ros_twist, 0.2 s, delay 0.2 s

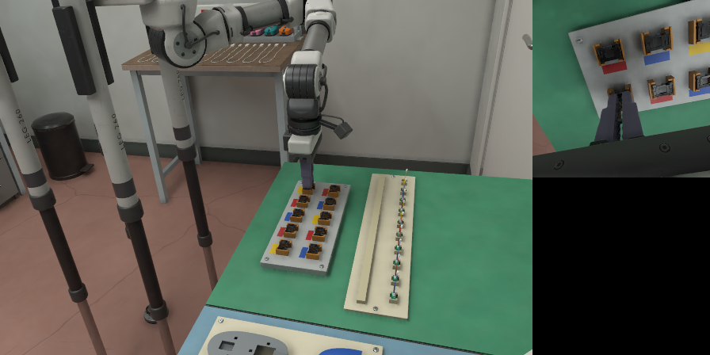R 549 -98 839, 1 1 -100, 0 -100 -1, 5. Base. Camera 752 -934 1346, -29 82 -50, 95 29 -8

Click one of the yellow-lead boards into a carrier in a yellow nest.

twist: {linear: {x: 0.000, y: 0.001, z: 0.006}, angular: {x: 0.00, y: 0.00, z: 0.00}}
gripper: {position: 0.018}
cmd_vel: {linear: {x: 0.000, y: 0.000}, angular: {z: 0.00}}
